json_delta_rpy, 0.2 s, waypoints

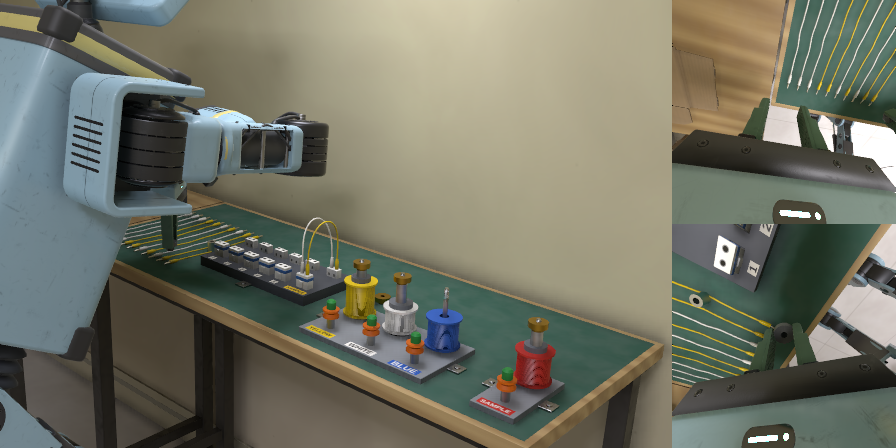R 342 95 62, 0 1 -100, -75 -66 -1, 25. L 360 365 160, -1 0 -100, 0 -100 0, 39. Base. Camera -591 -1207 605, 70 65 -30, 69 -73 3

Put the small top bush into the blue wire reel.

{"right": {"position": {"x": 7.1, "y": -41.1, "z": 33.0}, "rotation": {"roll": 0.0, "pitch": 0.1, "yaw": 1.0}, "grip": 0.01}, "left": {"position": {"x": 0.0, "y": -0.5, "z": 0.2}, "rotation": {"roll": 0.0, "pitch": -0.1, "yaw": 0.0}}, "base": {"forward": 0.1, "left": -0.2, "turn_left": 0.0}}
